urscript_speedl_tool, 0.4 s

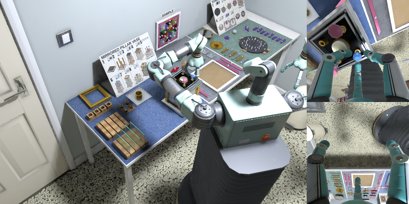R 830 1075 1206, 0 100 0, -98 0 -21, 142, tips 0 -82 147, 71 41 147, -71 41 147. L 247 1109 1267, -1 100 2, 70 0 71, 34, tips 0 25 146, 22 -12 146, -22 -12 146. Base. Camera 1329, 0 73 68, 100 -1 0

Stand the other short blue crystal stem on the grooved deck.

speedl(in_tool([0.000, 0.000, 0.000, 0.00, 0.00, 0.00]), a=5) # right
rq_move(0) # right
set_thumb([0.000, 0.000, 0.000]) # right
set_index([0.000, 0.000, 0.000]) # right
set_middle([0.000, 0.000, 0.000]) # right
speedl(in_tool([0.068, -0.101, -0.102, 0.00, 0.00, 0.00]), a=5) # left
rq_move(194) # left
set_thumb([0.000, 0.000, 0.000]) # left
set_index([0.000, 0.000, 0.000]) # left
set_middle([0.000, 0.000, 0.000]) # left
set_base([0.000, 0.000, 0.000])
